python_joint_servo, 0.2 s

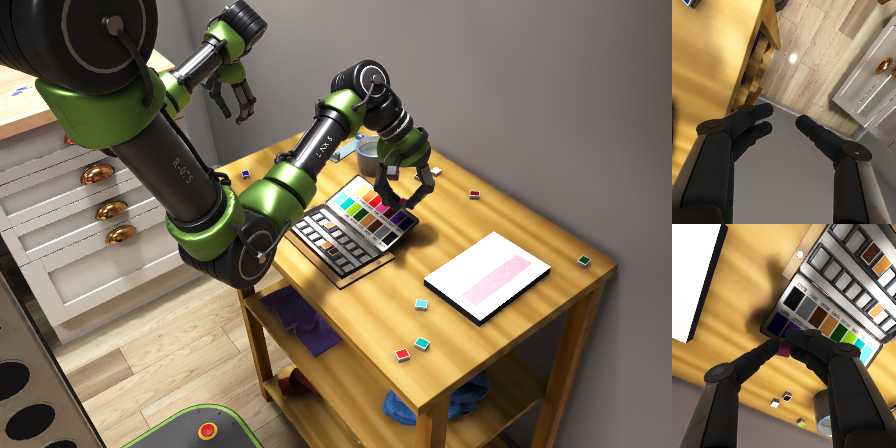R joints -19 13 95 -37 -91 -117, 561 -127 79, 0 0 -100, -63 78 0, 9, tips 0 -14 145, 12 10 145, -12 14 147. L joints 12 12 95 -42 -108 -95, 501 381 66, 0 0 -100, -35 94 1, 25, tips 0 22 145, 12 -20 146, -12 -20 146. Torso joints 697. Base. Camera -32 -770 771, 43 63 -65, 79 -61 -6
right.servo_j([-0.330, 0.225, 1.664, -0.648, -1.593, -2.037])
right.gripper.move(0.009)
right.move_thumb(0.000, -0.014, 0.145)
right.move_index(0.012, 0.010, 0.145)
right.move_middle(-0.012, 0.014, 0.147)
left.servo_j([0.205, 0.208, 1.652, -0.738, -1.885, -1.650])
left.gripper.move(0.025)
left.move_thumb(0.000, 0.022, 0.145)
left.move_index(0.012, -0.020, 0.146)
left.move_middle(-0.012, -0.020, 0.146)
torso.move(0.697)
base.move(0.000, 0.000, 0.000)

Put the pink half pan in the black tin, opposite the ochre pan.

right.servo_j([-0.440, 0.148, 1.719, -0.706, -1.749, -1.822])
right.gripper.move(0.000)
right.move_thumb(0.000, -0.011, 0.144)
right.move_middle(-0.012, 0.009, 0.146)
